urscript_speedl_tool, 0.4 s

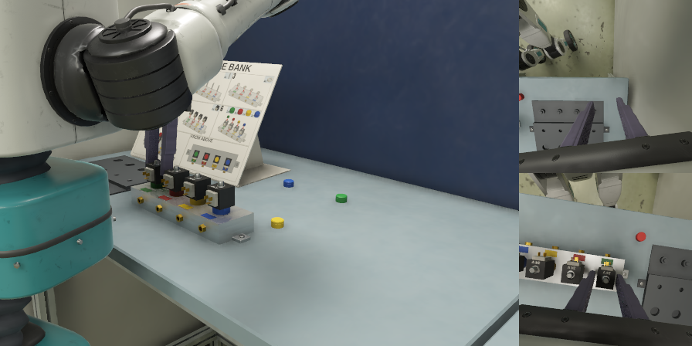R -201 272 972, -8 99 -8, -70 0 72, 43. L -554 203 1146, 0 100 0, -80 0 60, 46. Base. Camera 339, 0 28 96, 100 -1 0

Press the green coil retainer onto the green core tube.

speedl(in_tool([0.005, 0.000, -0.042, 0.00, 0.00, 0.00]), a=5) # right
rq_move(169) # right
speedl(in_tool([0.000, 0.000, 0.000, 0.00, 0.00, 0.00]), a=5) # left
rq_move(163) # left
set_base([0.000, 0.000, 0.000])
